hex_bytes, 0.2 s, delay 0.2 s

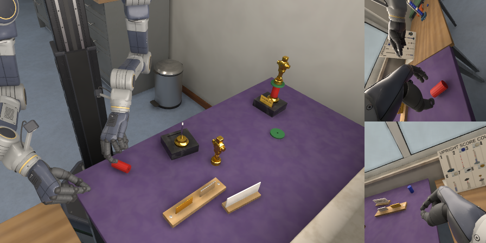R -227 633 456, 78 57 26, 31 0 -95, 0, tips 13 39 123, 19 50 125, 6 44 66, -10 42 59, -21 41 53. L -175 696 647, 25 96 -12, 44 0 90, 52, tips 15 -13 124, 24 -80 125, 6 -80 125, -10 -40 67, -21 -39 60. Base. Camera 774, 3 65 76, 100 -5 0

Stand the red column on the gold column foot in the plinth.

800800800800800800FFF8077F87FA8007F37F88007F37F58027FF80C8008008008317E68B3800800800747800800800800800800800800800800800800800800800800800800
